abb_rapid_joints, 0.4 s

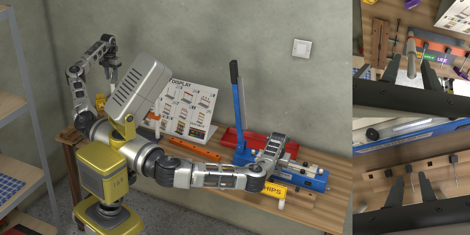R joints 83 54 -87 70 -94 71 1, 573 -377 117, 25 7 -97, 26 -97 0, 29. L joints 124 61 -117 51 -80 103 1, 456 553 304, 0 -1 -100, 24 -97 1, 40. Torso joints 368. Base. Camera -756 -969 1294, 63 56 -54, 66 -75 0
T_ROB_R: MoveAbsJ [82.7,53.9,-86.6,70.1,-93.6,71.3,1.2], vmax, fine, tool0;
T_ROB_R: g_MoveTo 28.9;
T_ROB_L: MoveAbsJ [124.2,61.0,-116.6,50.9,-79.6,103.2,1.2], vmax, fine, tool0;
T_ROB_L: g_MoveTo 40.0;
Set_torso [368.4];
Set_base [0.0,0.0,0.0];

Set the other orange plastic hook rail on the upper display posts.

T_ROB_R: MoveAbsJ [82.7,53.9,-86.6,70.0,-93.5,71.3,1.2], vmax, fine, tool0;
T_ROB_L: MoveAbsJ [128.1,52.7,-113.5,45.8,-78.6,111.7,-1.0], vmax, fine, tool0;
